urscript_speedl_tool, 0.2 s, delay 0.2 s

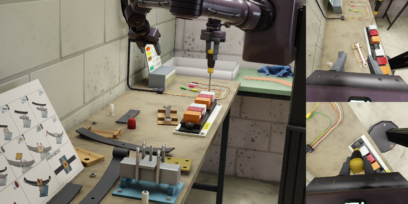R 283 375 2282, 1 100 0, 67 0 -74, 31. L 6 311 1972, 30 71 64, 91 1 -42, 58. Base. Camera 609, 1 25 97, 100 -5 0

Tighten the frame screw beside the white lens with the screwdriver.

speedl(in_tool([-0.002, -0.001, 0.021, 0.00, 0.00, 0.00]), a=5) # right
rq_move(199) # right
speedl(in_tool([0.000, 0.000, 0.000, 0.00, 0.00, 0.00]), a=5) # left
rq_move(121) # left
set_base([0.000, 0.000, 0.00])
